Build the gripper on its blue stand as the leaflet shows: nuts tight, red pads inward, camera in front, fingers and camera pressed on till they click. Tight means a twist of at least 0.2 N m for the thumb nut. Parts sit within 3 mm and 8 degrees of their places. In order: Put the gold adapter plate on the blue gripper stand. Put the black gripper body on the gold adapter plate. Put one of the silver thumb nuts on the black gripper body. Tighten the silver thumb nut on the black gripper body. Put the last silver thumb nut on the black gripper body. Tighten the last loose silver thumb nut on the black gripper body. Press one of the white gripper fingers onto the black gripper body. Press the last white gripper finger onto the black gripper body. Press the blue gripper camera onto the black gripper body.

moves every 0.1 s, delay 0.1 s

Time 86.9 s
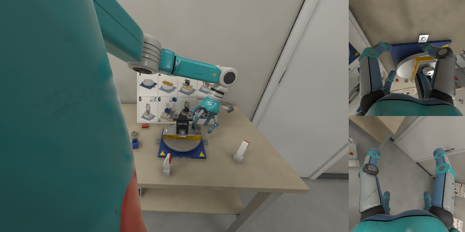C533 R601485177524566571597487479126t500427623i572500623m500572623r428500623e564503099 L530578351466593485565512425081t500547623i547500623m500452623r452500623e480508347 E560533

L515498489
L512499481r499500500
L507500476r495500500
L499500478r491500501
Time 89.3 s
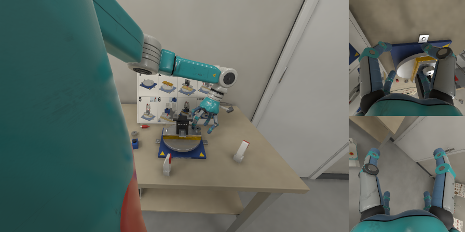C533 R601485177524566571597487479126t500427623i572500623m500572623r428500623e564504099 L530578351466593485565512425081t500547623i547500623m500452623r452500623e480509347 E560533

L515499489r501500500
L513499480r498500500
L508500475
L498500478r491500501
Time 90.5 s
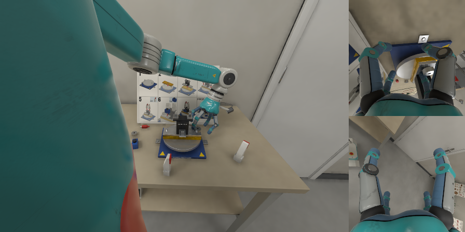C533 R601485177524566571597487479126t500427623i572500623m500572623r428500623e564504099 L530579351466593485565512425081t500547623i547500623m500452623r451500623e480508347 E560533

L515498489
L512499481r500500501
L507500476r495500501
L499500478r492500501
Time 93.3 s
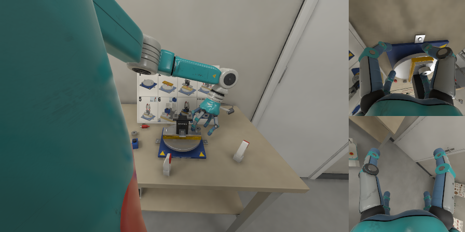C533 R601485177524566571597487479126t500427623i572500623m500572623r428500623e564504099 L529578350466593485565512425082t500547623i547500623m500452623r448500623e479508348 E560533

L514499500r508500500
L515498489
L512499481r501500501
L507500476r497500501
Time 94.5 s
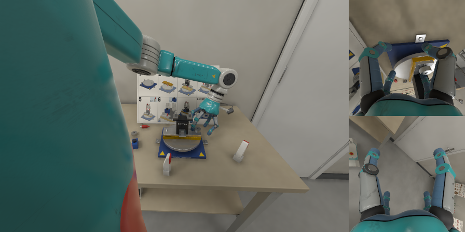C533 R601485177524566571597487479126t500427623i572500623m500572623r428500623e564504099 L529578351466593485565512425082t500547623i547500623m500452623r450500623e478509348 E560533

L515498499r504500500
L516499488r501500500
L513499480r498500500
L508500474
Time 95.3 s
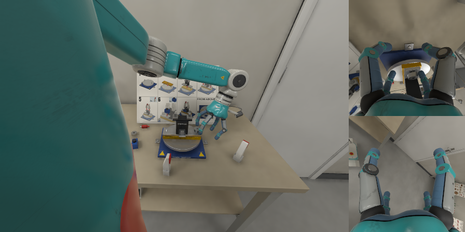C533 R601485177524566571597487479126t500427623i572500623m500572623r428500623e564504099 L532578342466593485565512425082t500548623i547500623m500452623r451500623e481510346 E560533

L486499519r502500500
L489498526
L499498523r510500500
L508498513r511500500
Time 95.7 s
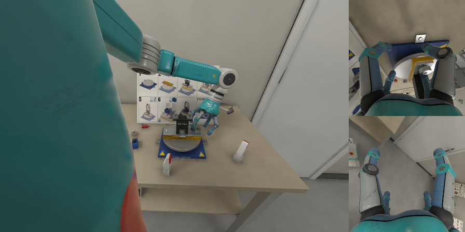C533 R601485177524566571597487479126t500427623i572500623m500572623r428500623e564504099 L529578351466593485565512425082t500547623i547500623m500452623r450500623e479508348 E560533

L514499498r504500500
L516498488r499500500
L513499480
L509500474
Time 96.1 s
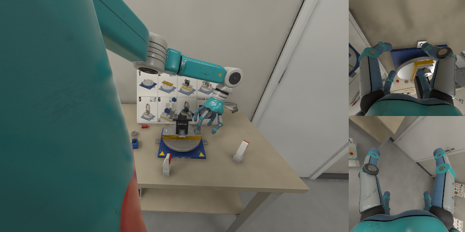C533 R601485177524566571597487479126t500427623i572500623m500572623r428500623e564504099 L535578348465593485565512425082t500548623i547500623m500452623r459500623e484508345 E560533

L500500476r491500500e497509496
L491499486r492500500
L485499501r498500500
L483499512
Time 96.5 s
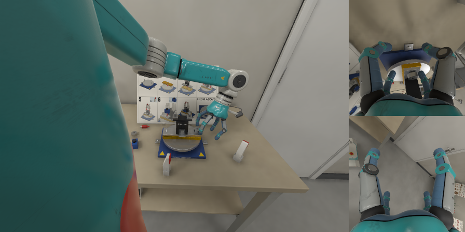C533 R601485177524566571597487479126t500427623i572500623m500572623r428500623e564504099 L533578342466593485565512425082t500548623i547500623m500452623r451500623e481511346 E560533

L485499520r501500500
L488498527r504500500
L496498526r510500500
L508498514r511500500
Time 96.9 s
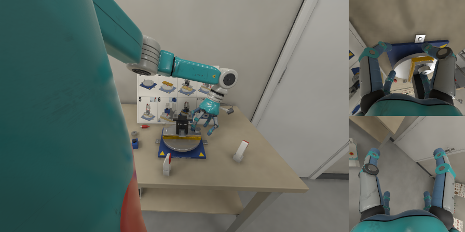C533 R601485177524566571597487479126t500427623i572500623m500572623r428500623e564504099 L529578351466593485565512425082t500547623i547500623m500452623r450500623e479509348 E560533

L515499499r505500500
L517499488r500500501
L513499480
L509499474r495500500
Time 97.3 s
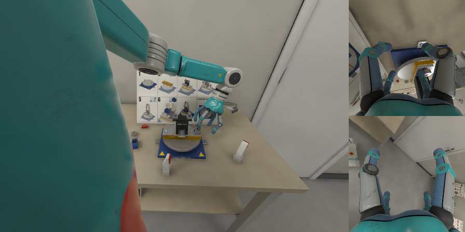C533 R601485177524567571597487479126t500427623i572500623m500572623r428500623e564504099 L535578346466593485565512425082t500548623i547500623m500452623r460500623e484509345 E560533

L499499477r491500500
L490499485r493500500
L480498496r498500500
L475497503
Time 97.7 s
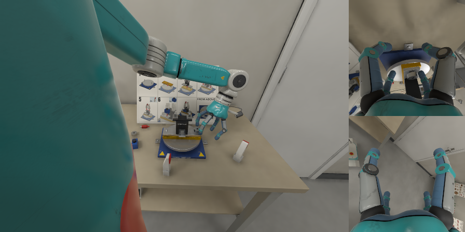C533 R601485177524566571597487479126t500427623i572500623m500572623r428500623e564504099 L532578342466593486565512425082t500548623i547500623m500452623r451500623e480510346 E560533

L482497503r501500500
hold
hold
hold
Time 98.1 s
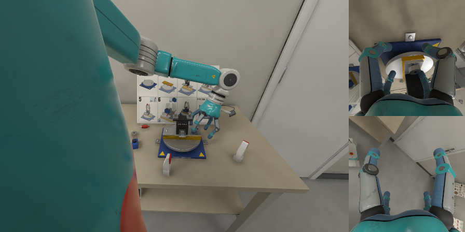C533 R601485177524566571597487479126t500427623i572500623m500572623r428500623e564504099 L527578342466593485565512425082t500547623i547500623m500452623r452500623e475510348 E560533

hold
hold
L496494496502500498500t500492500i491500500m500509500r508500500
L493490494504500496500t500488500i488500500m500512500r512500500
L493488495504500496500t500488500i488500500m500512500r512500500
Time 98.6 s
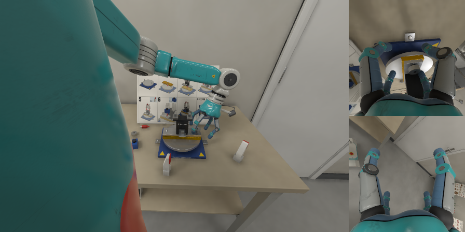C533 R601485177524566571597487479126t500427623i572500623m500572623r428500623e564504099 L526576341467594487565512425073t500543623i543500623m500456623r456500623e472509349 E560533

L495489496503500497500t500488500i488500500m500512500r512500500e488499503
L496491497503500497500t500495500i495500500m500505500r506500500
L497493497503501497500t500490497i486500496m500514496r514500496
L497494497504501497500t500496500i497500500m500503500r503500500
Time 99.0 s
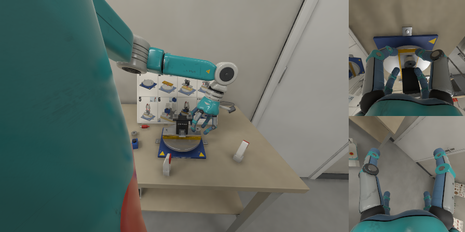C533 R601485177524566571597487479126t500427623i572500623m500572623r428500623e564504099 L525573340472596492566513426049t500531623i532500623m500468623r468500623e468508351 E560533

L496495496504500496500t500493498i491500497m500510497r510500497
L496496496503500496500t500483493i477500490m500523490r523500490
L497497498503500497500t500498500i497500500m500503500r503500500
L498499498503500497500t500507503i508500504m500492504r492500504
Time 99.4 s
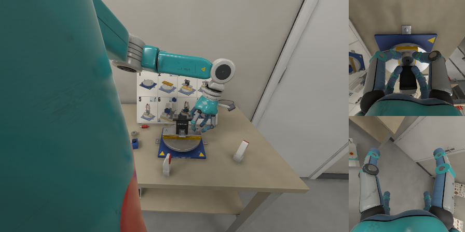C533 R601485177524566571597487479126t500427623i572500623m500572623r428500623e564504099 L524571339478597497566513426017t500517619i514500617m500486617r485500617e465508352 E560533

L498500498503500497500
L499502499502499498500
L499505500500495500500
L500505500499487500500
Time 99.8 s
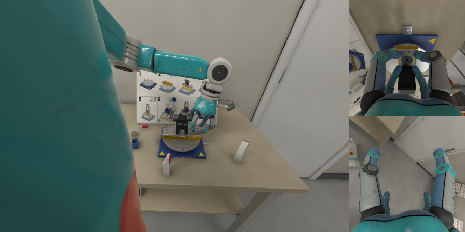C533 R601485177524566571597487479126t500427623i572500623m500572623r428500623e564504099 L523572339481598500568513428040t500527623i526500623m500474623r473500623e463508351 E560533

L500503501498482499500m500499500
L499501500499487500500
L499499500500495500500
hold
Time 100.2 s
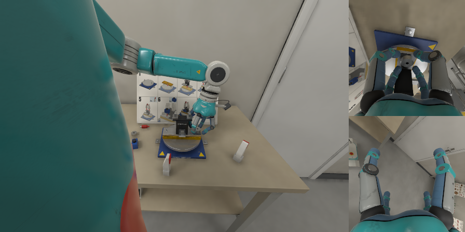C533 R601485177524566571597487479126t500427623i572500623m500572623r428500623e564504099 L523574339481598495580512442040t500527623i527500623m500473623r473500623e462510351 E560533

hold
Lt500496500i496500500m500504500r504500500
Lt500495500m500505500r505500500
Lt500495500i495500500r505500500
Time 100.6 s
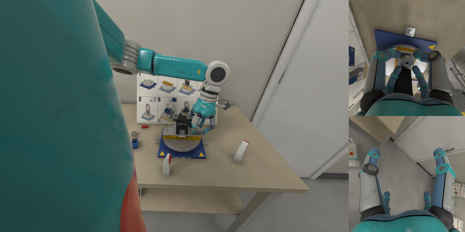C533 R601485177524566571597487479126t500427623i572500623m500572623r428500623e564504099 L523574339481598495580512441035t500524623i524500623m500476623r476500623e462510351 E560533

Lt500495500i495500500m500505500r505500500
Lt500495500i495500500m500505500r505500500
Lt500495500i495500500m500505500r505500500
Lt500501500i495500500m500505500r505500500
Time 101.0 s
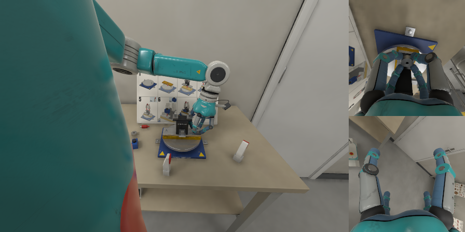C533 R601485177524566571597487479126t500427623i572500623m500572623r428500623e564504099 L523573339482598495580512441025t500520624i519500624m500481624r481500624e462510351 E560533

Li500500499m500505500r501500500
Lt500486493i483500491m500517491r518500490
Lt500474485i467500477m500532477r534500476
Lt500467476i459500464m500540462r541500462
Li460500465m500539464r540500464
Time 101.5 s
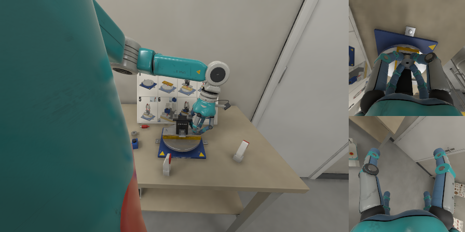C533 R601485177524566571597487479126t500427623i572500623m500572623r428500623e564504099 L523574339481598495580512441021t500519623i517500622m500485622r484500622e462510351 E560533

Lm500537466r538500465
L502498500r537500467
hold
L502498500500501500500
L502498500500507500500
L502498500501514500500
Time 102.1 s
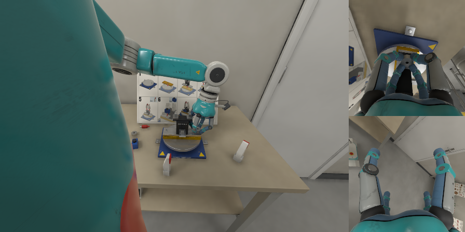C533 R601485177524566571597487479126t500427623i572500623m500572623r428500623e564504099 L523574339482598495579512440019t500518622i518500622m500486622r485500622e462509351 E560533

L502499499502519501500
L502499499502521501500
L502498498502520500500
L501498499502517500500
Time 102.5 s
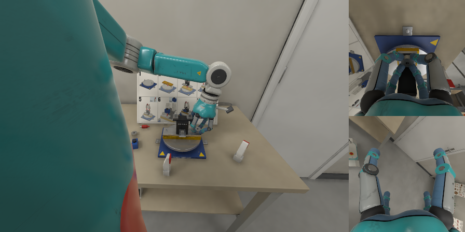C533 R601485177524566571597487479126t500427623i572500623m500572623r428500623e564504099 L523574339481598503561514422019t500517622i517500622m500485622r484500622e464508352 E560533

L500498499501510500500t500471479m501539465r538500466
hold
hold
L500498500500500500500t500477485i467500476m501532475r532500476
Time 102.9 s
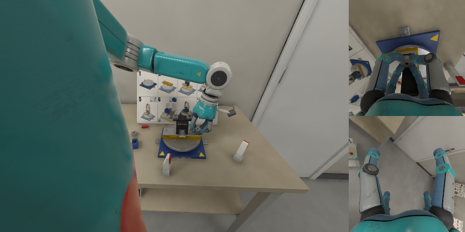C533 R601485177524566571597487479126t500427623i572500623m500572623r428500623e564504099 L523574338482598506551515415018t500516621i516500622m500484622r485500622e464507352 E560533

L500498500500499500500t500492496i487500494m500513494r513500494
L500498500500498500500t500501500i501500500m500499500r499500500
L500499500500498501500t500502500i502500500m500498500r499500500
L500499500500498501500t500503500i503500500m500498500r498500500
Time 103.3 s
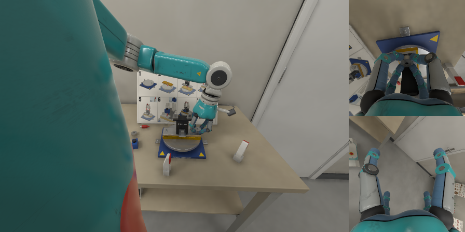C533 R601485177524566571597487479126t500427623i572500623m500572623r428500623e564504099 L523574338482598505553515417023t500519622i519500622m500482623r482500623e464507352 E560533

L499499500500497500500t500503500i503500500m500497500r497500500
L499499500499490500500t500505501i505500501m500494500r494500500
L499499500498482500500r494500500
L500499501498477500500i503500500r496500500e496508496
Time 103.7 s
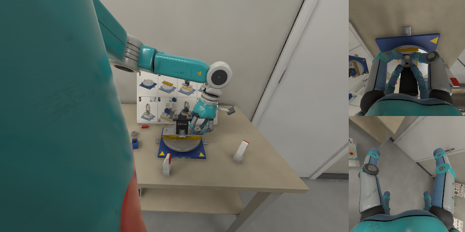C533 R601485177524566571597487479126t500427623i572500623m500572623r428500623e564504099 L523574338481598501565514425033t500523623i523500623m500477623r477500623e463508351 E560533

L500499501498477500500i502500500
L499499500498485500500t500501500
hold
hold
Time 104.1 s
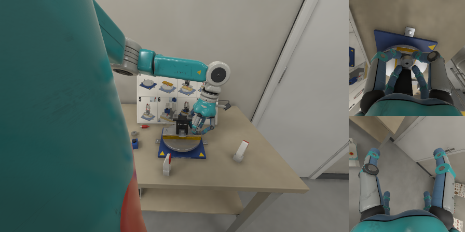C533 R601485177524566571597487479126t500427623i572500623m500572623r428500623e564504099 L523574339481598495580512442036t500525623i525500623m500475623r475500623e462510350 E560533

hold
Lt500499500i499500500m500502500r501500500
Lt500496500i496500500m500505500r505500500
hold
Lt500496500i495500500m500505500r505500500
Lt500496500i495500500m500505500r505500500
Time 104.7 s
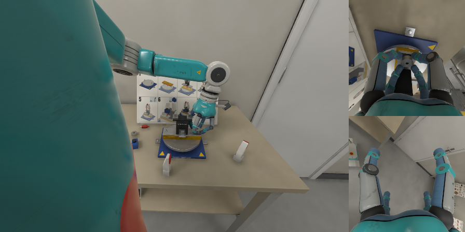C533 R601485177524566571597487479126t500427623i572500623m500572623r428500623e564504099 L523574339481598495580512441027t500521623i521500623m500480623r479500623e462510351 E560533

Lt500496500i495500500m500505500r505500500
Lt500501500i495500500m500505500r501500500
Lt500492496i488500494m500513494r513500494
Lt500480488i472500481m500529480r529500480
Lt500470479i461500466m500539465r540500465
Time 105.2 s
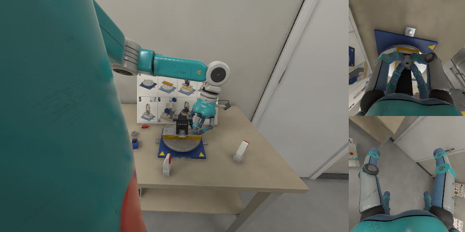C533 R601485177524566571597487479126t500427623i572500623m500572623r428500623e564504099 L523574339481598495580512441020t500518622i517500622m500484623r482500623e462510350 E560533

Lt500470478i461500464m500539463r541500463
Lt500471479i462500466m500539464r540500464
Lt500472480r540500465
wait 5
L500497499
hold
hold
L500497499501508500500
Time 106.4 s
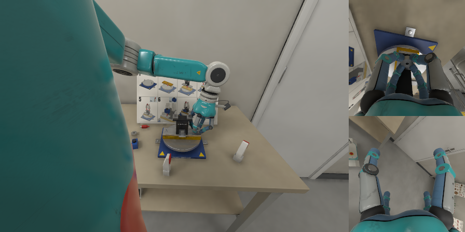C533 R601485177524566571597487479126t500427623i572500623m500572623r428500623e564504099 L523574339481598495580512442019t500517621i516500622m500484622r483500622e462510350 E560533

L500497499501515500500
L500497499502519500500
L500497499502521500500
L500497499502520500500
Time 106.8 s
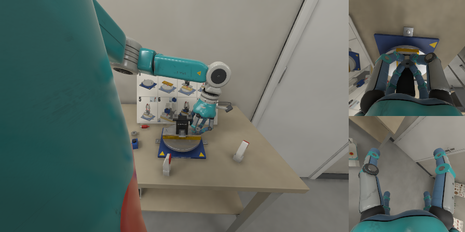C533 R601485177524566571597487479126t500427623i572500623m500572623r428500623e564504099 L523574339481598501567513427019t500517621i516500622m500484622r483500622e463509351 E560533

L500497499502517500500
L500497499501510500500
hold
hold
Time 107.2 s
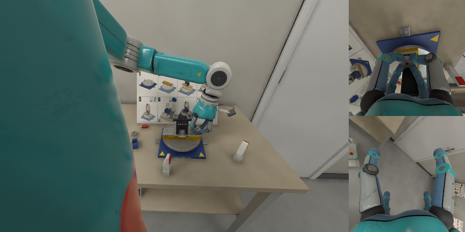C533 R601485177524566571597487479126t500427623i572500623m500572623r428500623e564504099 L523574338482598506552514416019t500517621i516500622m500484622r483500622e463508352 E560533

Lt500478486i469500477m500533475r533500476
Lt500492496i488500494m500513494r513500494
Lt500501500i501500500m500499500r499500500
Lt500502500i502500500m500498500r498500500
Lt500503500i502500500m500498500r498500500
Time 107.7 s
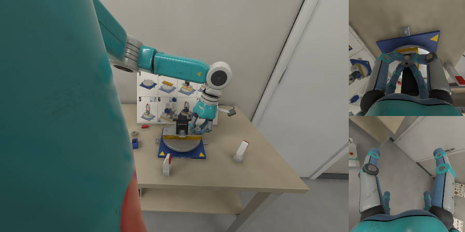C533 R601485177524566571597487479126t500427623i572500623m500572623r428500623e564504099 L523574338482598506551514415024t500519622i518500623m500481624r481500623e464508352 E560533

Lt500503499i503500499m500497499r497500499
Lt500508501i508500500m500490499r491500500
Lt500506501r492500500
Lt500505501i506500501m500494500
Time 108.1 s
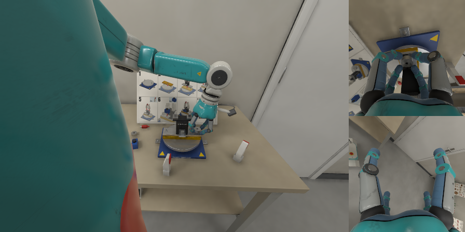C533 R601485177524566571597487479126t500427623i572500623m500572623r428500623e564504099 L523574338482598506551514415038t500526622i524500622m500474623r474500623e464508352 E560533

Lt500502501i504500501
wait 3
L499499500500501500500
L500497500
L504490499
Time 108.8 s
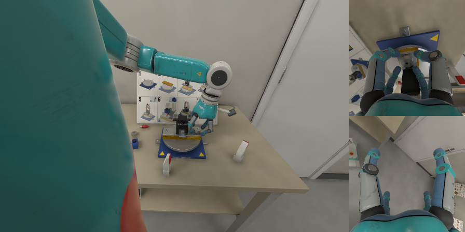C533 R601485177524566571597487479126t500427623i572500623m500572623r428500623e564504099 L523574339482598506550514415042t500528623i528500623m500472623r472500623e464508352 E560533

L509481499
L512472499501498499500
L513466500502494498500
L505468503504485494500
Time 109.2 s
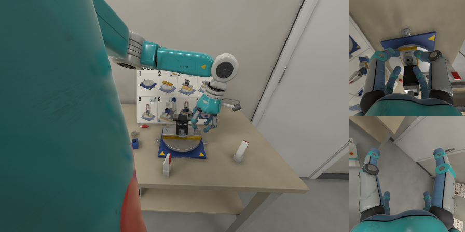C533 R601485177524566571597487479126t500427623i572500623m500572623r428500623e564504099 L527565338483598507552515416042t500528623i528500623m500472623r472500623e467504353 E560533

L495473506506476490500
L489479508507470487500
L488481510507466485500e470499502
L487483511506464484500
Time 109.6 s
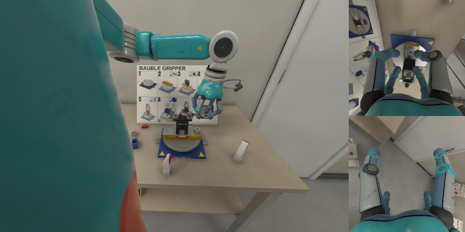C533 R601485177524566571597487479126t500427623i572500623m500572623r428500623e564504099 L526553342497599512585509448042t500528623i528500623m500472623r472500623e457501355 E560533

L487484510504465485500
L486484510502465484500
L485484509501465484500
L485485509500469485500
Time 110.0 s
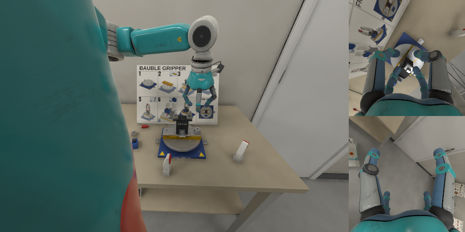C533 R601485177524566571597487479126t500427623i572500623m500572623r428500623e564504099 L521548346511598518599491491042t500528623i528500623m500472623r472500623e444499355 E560533

L486487508499475487500
L488489507499481490500
L490492506499487494500
L494496503500494497500
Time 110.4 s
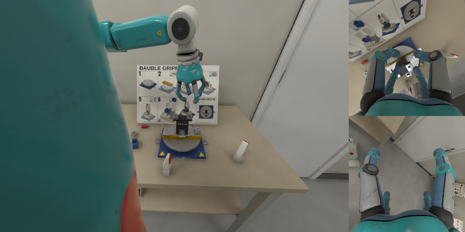C533 R601485177524566571597487479126t500427623i572500623m500572623r428500623e564504099 L516543350520595523593474525042t500528623i528500623m500472623r472500623e434497354 E560533

L498498501500498499500
hold
hold
hold
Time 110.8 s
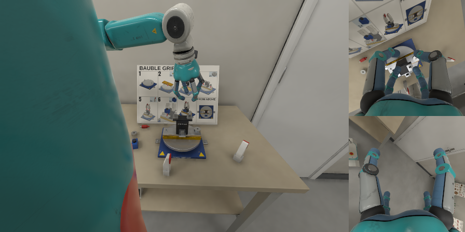C533 R601485177524566571597487479126t500427623i572500623m500572623r428500623e564504099 L515542350521595523592473529042t500528623i528500623m500472623r472500623e433497354 E560533

hold
L500500500
hold
L499500500
hold
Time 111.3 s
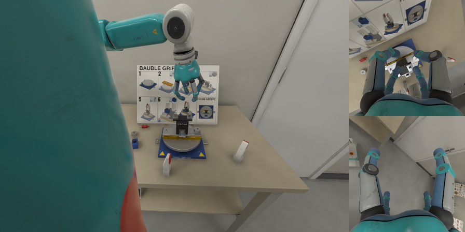C533 R601485177524566571597487479126t500427623i572500623m500572623r428500623e564504099 L515543350521595523592473529042t500528623i528500623m500472623r472500623e433497353 E560533

hold
B500500501
B500500508
B500500522
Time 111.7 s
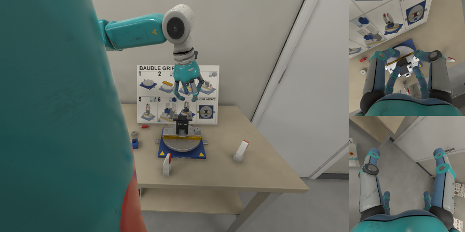C533 R601485177524566571597487479126t500427623i572500623m500572623r428500623e564504099 L515543350521595523592473528042t500528623i528500623m500472623r472500623e433497353 E560533

B500500539
R499499501 L498499500 B500501552
B500502562
B500503571
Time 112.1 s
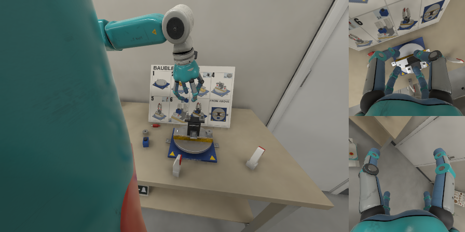C533 R601485178524566571597487479126t500427623i572500623m500572623r428500623e564504099 L515543350521595523592473529042t500528623i528500623m500472623r472500623e433497353 E560533

R500499500 B500504575
L499499500 B500505572
B501507566
B500508557
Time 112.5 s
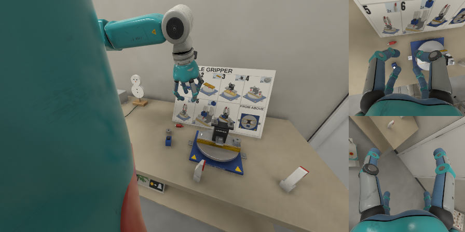C533 R601485178524566571597487479126t500427623i572500623m500572623r428500623e562504098 L514543350521595523592473528042t500528623i528500623m500472623r472500623e435496354 E560533

B500509545
L500498498 B500511531
R500499499 B499512513
R500499499 L502499500
